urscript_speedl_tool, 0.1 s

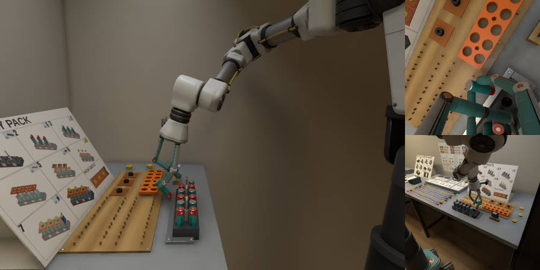R -120 288 630, -27 96 -2, 96 28 7, 42, tips 0 53 154, 14 6 202, -13 5 202. Base. Camera 351, 1 21 98, 100 -5 0

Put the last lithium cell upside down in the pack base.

speedl(in_tool([0.010, 0.040, -0.016, 0.02, -0.09, 0.01]), a=5)
rq_move(215)
set_thumb([0.000, 0.000, 0.000])
set_index([0.000, 0.000, 0.000])
set_middle([0.000, 0.000, 0.000])
set_base([0.000, 0.000, 0.00])
